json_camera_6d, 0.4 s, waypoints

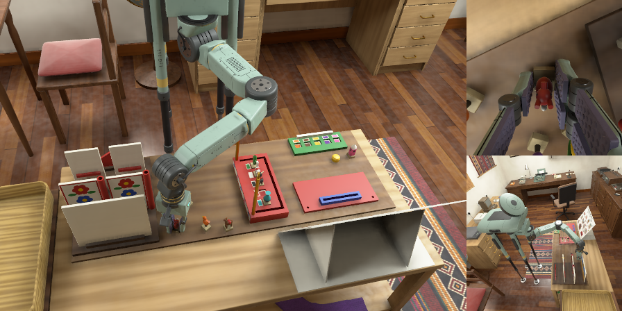R -167 205 1174, -4 67 74, -98 -18 11, 21. Base. Camera 1782, 5 -68 -74
{"arm": {"position": [-0.167, 0.205, 1.174], "rotation": [-0.205, 0.717, -0.666, -0.978, -0.178, 0.109], "gripper": 0.021}, "base": [0.000, 0.000, 0.000]}

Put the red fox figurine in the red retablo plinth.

{"arm": {"position": [-0.148, 0.164, 1.142], "rotation": [-0.365, 0.677, -0.640, -0.930, -0.294, 0.219], "gripper": 0.000}, "base": [0.000, 0.000, 0.000]}
